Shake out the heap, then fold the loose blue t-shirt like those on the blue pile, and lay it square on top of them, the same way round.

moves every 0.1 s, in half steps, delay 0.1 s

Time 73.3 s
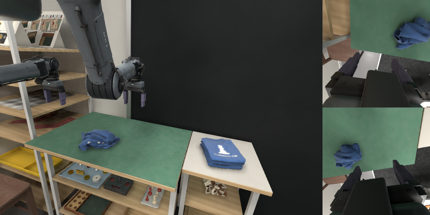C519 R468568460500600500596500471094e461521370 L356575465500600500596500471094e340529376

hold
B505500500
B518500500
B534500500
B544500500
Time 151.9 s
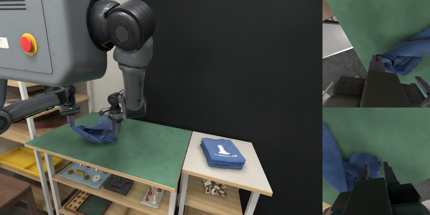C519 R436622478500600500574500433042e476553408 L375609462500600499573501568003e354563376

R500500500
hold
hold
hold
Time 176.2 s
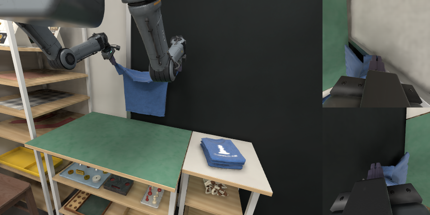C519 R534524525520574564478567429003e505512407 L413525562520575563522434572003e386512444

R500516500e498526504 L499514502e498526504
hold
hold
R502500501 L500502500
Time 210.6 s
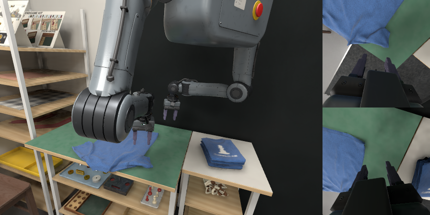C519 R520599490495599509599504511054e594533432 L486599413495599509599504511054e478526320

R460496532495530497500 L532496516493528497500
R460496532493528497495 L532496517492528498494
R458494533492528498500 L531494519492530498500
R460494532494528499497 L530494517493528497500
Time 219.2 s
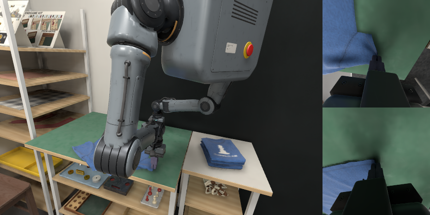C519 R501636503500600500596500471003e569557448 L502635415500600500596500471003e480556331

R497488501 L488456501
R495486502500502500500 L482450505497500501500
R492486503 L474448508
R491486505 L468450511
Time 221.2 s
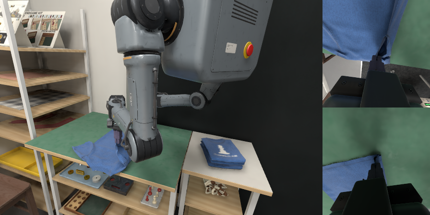C519 R488629508500600500595500470003e558552454 L451612431500600499596499471003e493560351

R488508506 L450532516
R489510504 L453536515
R488510503 L459542511
R489512504 L464548510
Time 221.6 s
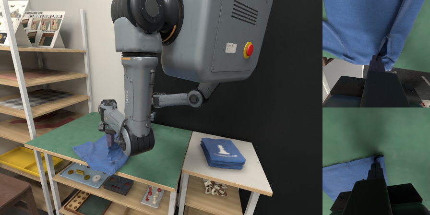C519 R485631509500600500595500470003e555551456 L440620434500600499596499471003e487560357

R492514503 L474552508
R495514502 L481552507
R498512499 L488544503
R498508499 L494532499
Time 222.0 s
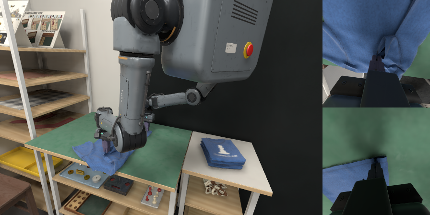C519 R484634509500600500595500470003e552549458 L435631436500600499596499470003e481559360

R499504502 L500516500
hold
L500500500
hold
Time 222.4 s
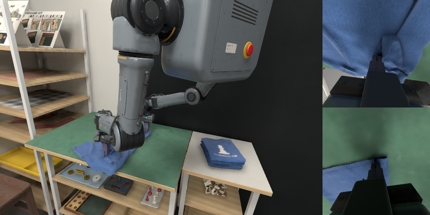C519 R483635510500600500595500470003e551548459 L434634436500600499596500471003e479559361

R501500498500500500519 L500500500500500500519
hold
hold
hold
hold
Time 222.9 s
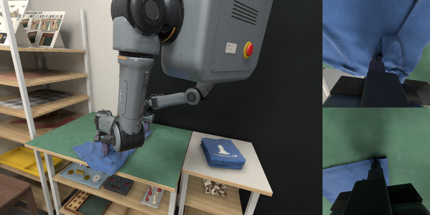C519 R483635509500600500595500470011e552549459 L434634436500600499596500471005e479559361

hold
hold
hold
R494496504 L495496502
R487490505500498500504 L488490503502500501504
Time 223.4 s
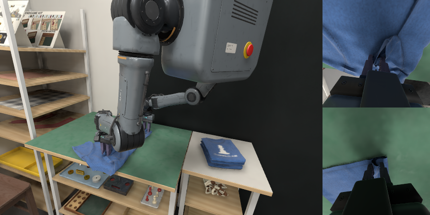C519 R483635509500600500595500470022e552549459 L434634436500600499596500471022e479559361

R479482508 L479484508
R474480508500500500508 L473480509500500500508
R471474510 L471474510
R473468509500500500507 L468468511500500500509
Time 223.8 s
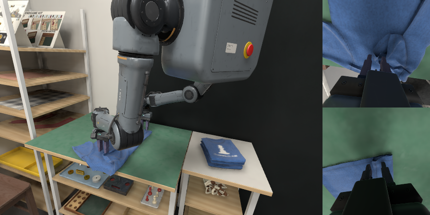C519 R478631511500600500596500471030e548546461 L429630437500600500596500471030e478559363

R482450505 L473450509
R492434503500500500503 L480434504500500500504
R497436501 L490436502
R500450500 L495450502
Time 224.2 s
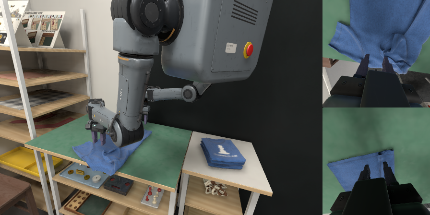C519 R475618512500600500596500470040e547545460 L424618439500600500596500470041e477558366

R501472498 L497472501
R501492498500500500500 L500492500
hold
hold
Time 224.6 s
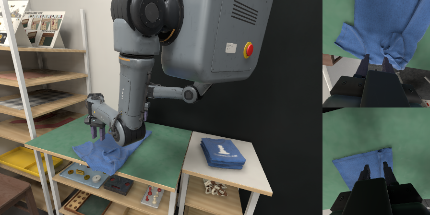C519 R475613512500600500596500471040e548547459 L424613439500600500596500471041e479558368

B501501500
B506504500
B516511500
B527519500
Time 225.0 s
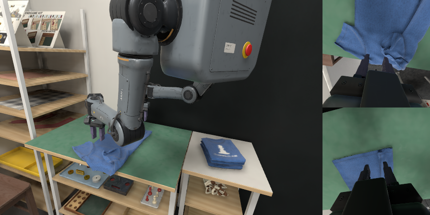C519 R474614512500600500596500471040e547547459 L422613439500600500596500471041e477558368

L490496502 B536525500
B543530500
R499500502 B548533500
B549534500
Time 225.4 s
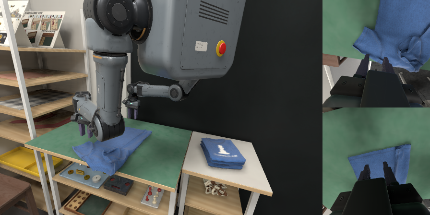C519 R453613519500600500596500471040e529547465 L402613445500600500596500471041e460558373

B547533500
B543529500
B536524501
B527519501
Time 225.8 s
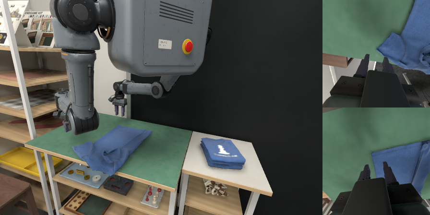C519 R429613526500600500596501471040e504546472 L377613453500600500596500471041e435558381

B516512500
hold
hold
hold
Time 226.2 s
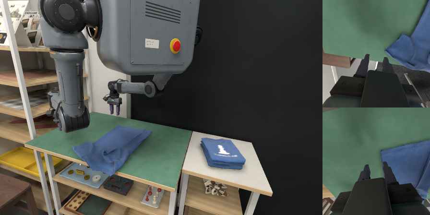C519 R422613528500600500596500471040e495546475 L370613455500600500596500471041e426558384

hold
hold
hold
hold
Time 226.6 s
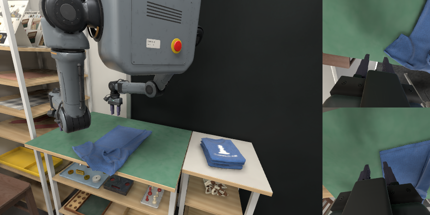C519 R422613528500600500596500471040e495546475 L371613455500600500596500471041e426558384

hold
R501504498500500500503 L503504499500500500503
R510520494 L523520493
R519538489500500500496 L544538486500500500496
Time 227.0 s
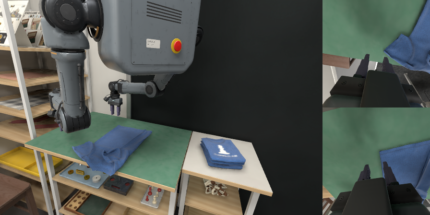C519 R422614528500600500596500471040e495547475 L372614455500600500596500471041e426558383

R523546484 L555548482
R520544485 L550544484
R510526494 L528526491
hold
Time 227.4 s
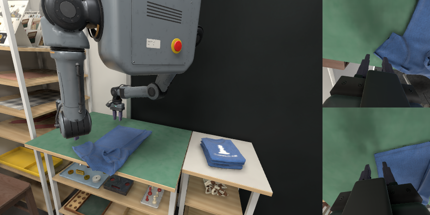C519 R427624525500600500596500471036e498549473 L383623451500600500596500471037e430560376

hold
hold
hold
hold
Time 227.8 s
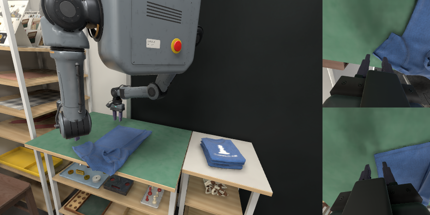C519 R427624525500600500596500471036e499549473 L383624451500600500596500471037e430560375

L500500500
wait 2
R502512501 L500512500
R502526501498500499500 L499526497
R502536501 L499534497
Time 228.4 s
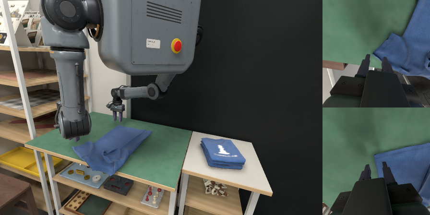C519 R427626525500600500596500471036e499549473 L383626451500600500596500471037e430560375

R500538500 L498538499
R500538500 L498538499
R500532500 L500534500
R500522500 L500524500
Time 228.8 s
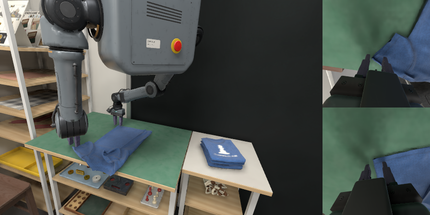C519 R427634525500600499596500471036e496547475 L383634451500600500596500471037e428559375

R500514500 L500514500
R500508500
hold
hold
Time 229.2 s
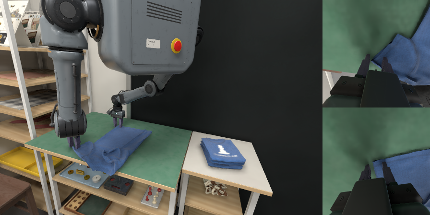C519 R427637525500600500596500471036e494546476 L383637451500600500596500471037e426559375

hold
L500502500
R500502500 L500504500
R500504500 L500504500
L500504500
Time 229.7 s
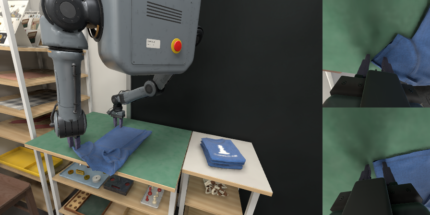C519 R427637525500600500596500471036e494545476 L383637451500600500596500471037e426559375

R500502500500500500493 L500504500500500500492
R503502499 L503504499
R505500498500500500486 L503502499500500500485
L504502497
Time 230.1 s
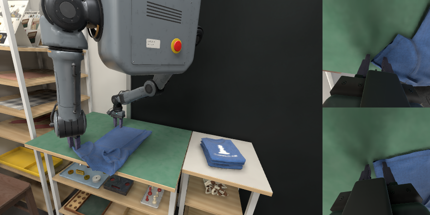C519 R428637525500600500596500471036e494545476 L383637451500600500596500471035e426559375

R505502498500500500479 L504504497500500500490
R503500499 L503504499500500500490
R504502497500500500492 L503504499500500500491
R505504498500500500493 L503504499500500500495
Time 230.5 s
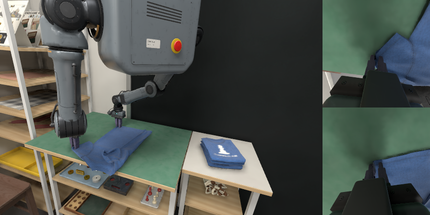C519 R428637525500600500596500471008e495546476 L383638451500600500596500471010e427559375

R505506498500500500495 L503504499500500500495
R505508498 L504506497
hold
R508506497
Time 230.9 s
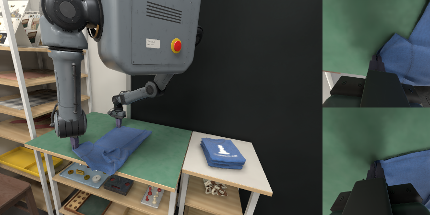C519 R429638525500600500596500471007e496547475 L384638451500600500596500470004e427559375

hold
hold
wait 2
R505502498 L506492496
R506496496499502497500 L509474495
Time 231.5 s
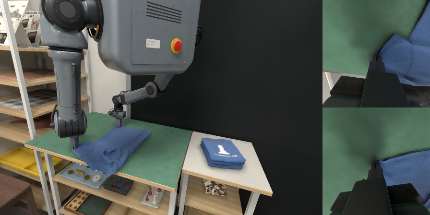C519 R429637525500600500596500471002e496547475 L384638451500600500596500470004e427559375

R508488497 L512458494
R508482497 L516448494
R510480498 L526448492
R512482497 L532452489
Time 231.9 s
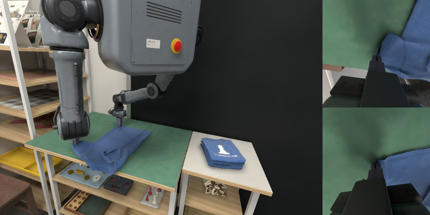C519 R430635524501600499595499470002e498549474 L386629450500600500596500470003e431560373

R515484496 L536454489
R518484495 L542458487
R520486496 L547464485
R520488494 L550470484
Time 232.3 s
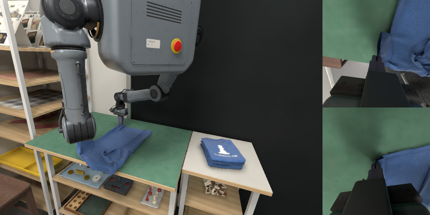C519 R434631523501600499595499470002e503551471 L394618447500600500596500471003e438560368

R520490494 L550474484
R520492494 L553478483
R522494495 L555482482
R523494493 L558488481
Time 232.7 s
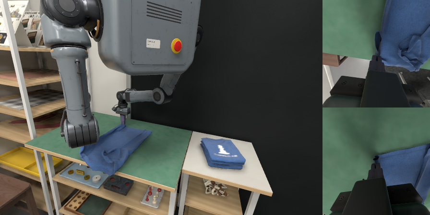C519 R438629522501600499595499470002e507554468 L406612443500600500596500470003e443559361

R523496493 L558494481
R523500493 L558500481
R522502495 L555504482
R523502493 L555508482
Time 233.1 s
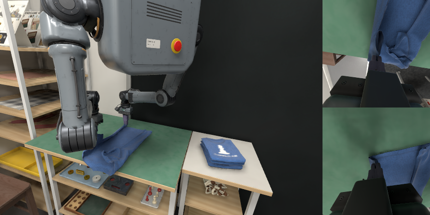C519 R444628521501600499595499470002e512556465 L419610439500600500596500471003e444558353

R523504493 L555514482
R522508495 L555520482
R520508496 L553526483
R518510495 L547532485
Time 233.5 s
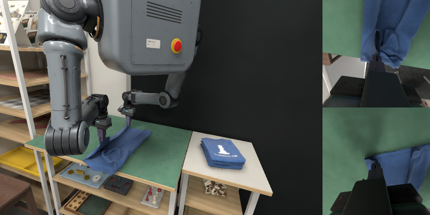C519 R449629519501600499595499470002e516557462 L431613435500600500596500471003e440556345

R516514494 L542540487
R515516496 L537546487
R512518497 L528550491
R508520497 L520552494
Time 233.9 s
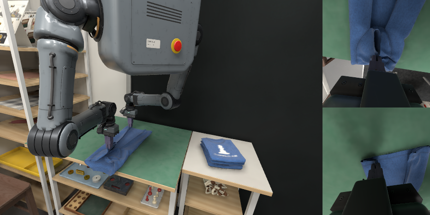C519 R453632518501600499595499470002e519558460 L441622432500600500596500471003e433555343

R504516500 L512544497
R503510499 L505530498
R500506500 L503516499
hold
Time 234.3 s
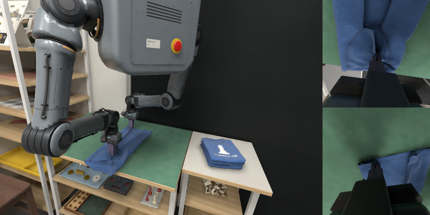C519 R454635518501600499595499470002e519558460 L444632431500600500596500471003e429556344

R500500500
hold
hold
R510500498502498501500
R516500494
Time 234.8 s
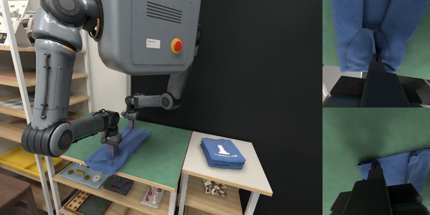C519 R454635518501600499595499470002e519558460 L444632431500600500596500471003e429556344

R513500495
hold
hold
hold
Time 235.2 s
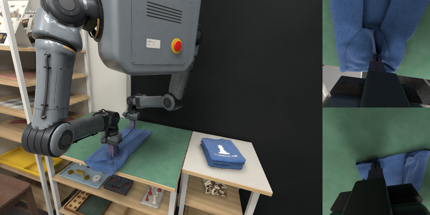C519 R456635517500600500596500471002e522559459 L444632431500600500596500471003e429556344

hold
R500500500500500500520 L500500500500500500519
hold
hold
hold
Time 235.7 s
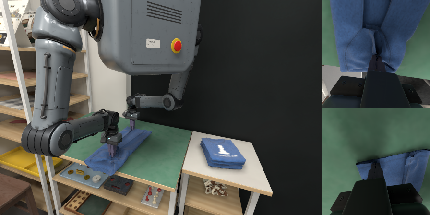C519 R456635517501600500596500471008e522559459 L444632431500600500596500471012e429556344

hold
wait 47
R505496498 L505496498
R512490497499500502504 L511490496500500500504
R520484494 L521484492
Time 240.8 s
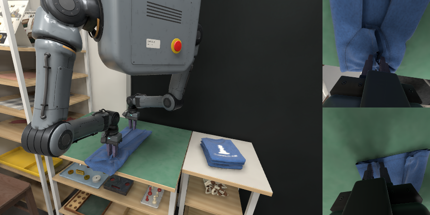C519 R457635517500600500596500471022e522559458 L445632431500600500596500471022e429556344

R525480490500500500508 L528478491499500502507
R528476489 L531476491
R526472492500500500509 L528472491500500500513
R520460492 L520460494
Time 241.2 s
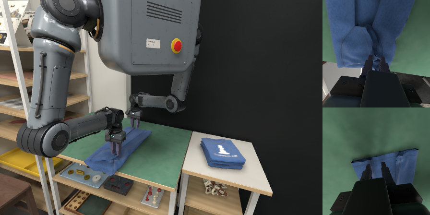C519 R462630515500600500596500471030e526560453 L450627429499600500596501470022e427555343

R511444487500500500506 L511448496500500500519
R504426482 L505434498
R499416479500500500503 L503426499500500500505
R498426481 L503434499
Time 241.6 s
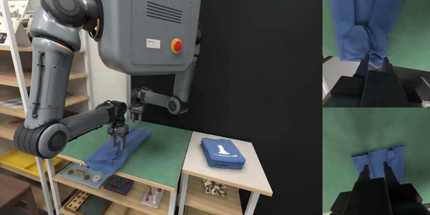C519 R465618513499600500596501471041e529560448 L453616428499600500596501470041e427555342

R498446486 L502452501
R499472493 L501474503
hold
R500500500
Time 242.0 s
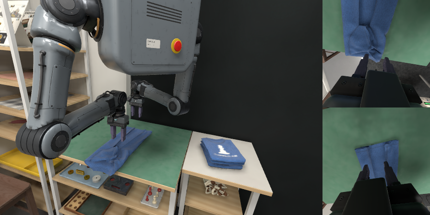C519 R465605509499600501596501471044e529560446 L454605428500600500596500471044e429555341

hold
hold
B497503495
B494510486
B490518476
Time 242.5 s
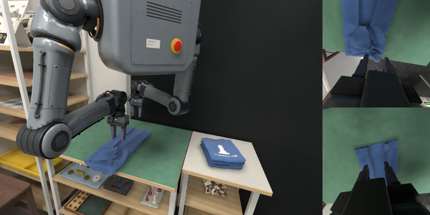C519 R465605509499600501595501470044e529560445 L454605428500600500595500470044e429555341

B485525467
B481531458
L500500496 B479537450
B476542443
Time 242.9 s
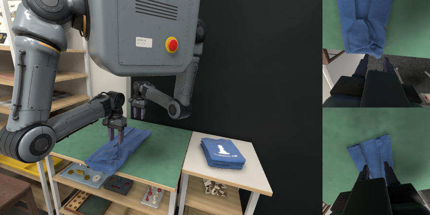C519 R472605500499600500592501461044e528560429 L452605420500600500592500461044e418555336

B474547437
B472552431
R498500499 B470555427
B469557424
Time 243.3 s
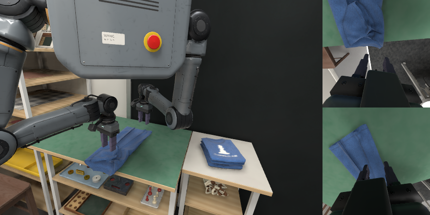C519 R481605480499600501583501444044e523560400 L447605405500600500583500444044e397555329

B469558423
B469558422
B469558423
B469557424
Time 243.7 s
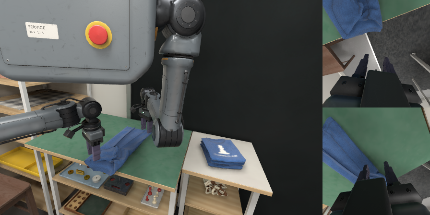C519 R487605453499600501567501426044e509560365 L436605388499600500567501425044e370555327

B471554428
B473550432
B475546438
B476541444
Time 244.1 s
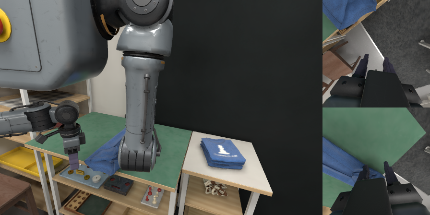C519 R487605427499600501548501412044e489560337 L422605375499600500548501412044e344555331

B479536452
B483530460
B487523469
B490516478
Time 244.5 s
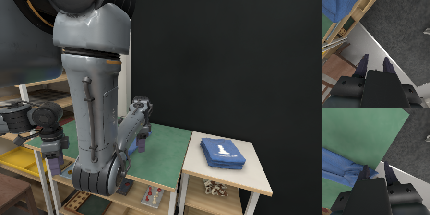C519 R483606409500600501534501406044e471560320 L412605369500600500534500406044e328555336

B494509487
hold
hold
R501500503500492500500 L499500511500502500500 B500500500
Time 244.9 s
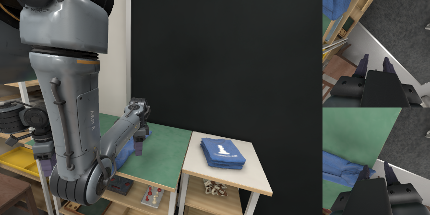C519 R482605404500600501530501405044e466560316 L408605367500600500530500405044e323555339

R496502500500484500500 L494500517500504500500
R492502498500476500500 L490500526500506500500
R494502499500470500500 L493502532500508500503
R493502501500468500500 L494502535500508500500
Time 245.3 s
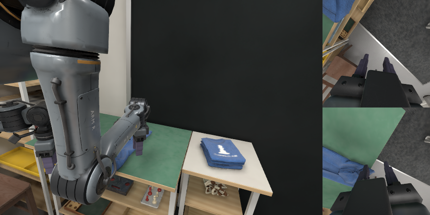C519 R481606405500600501541501409044e465560316 L407605371500600500527500404044e324555337

R491502500500468500500 L492500536500508500500
R491502500500466500500 L493500534500508500500
R493504501500466500500 L493502532500508500503
R493504501500468500500 L495502533500508500503
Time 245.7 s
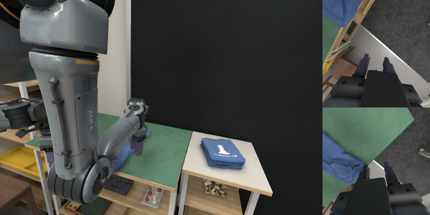C519 R480606405500600501563501422044e464560316 L406605379500600500521500402044e328555334

R490504502500468500503 L495502533502508501496
R489504499498468499500 L496502531502510501500
R489504499498468499500 L496502531500510500500
R490504502500468500500 L497504530500508500506
